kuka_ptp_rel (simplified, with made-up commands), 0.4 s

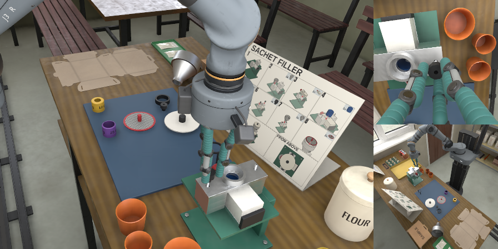R joints 49 -20 38 91 -16 60 -166, 522 -309 237, 0 0 -100, -86 -52 0, 23. Torso joints 927. Base. Camera 206 -679 710, 45 66 -60, 85 -52 7

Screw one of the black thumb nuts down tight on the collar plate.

PTP_REL {A1 -0.16, A2 -0.01, A3 0.68, A4 0.03, A5 0.24, A6 -0.83, A7 0.44}
GRIP(1.6)
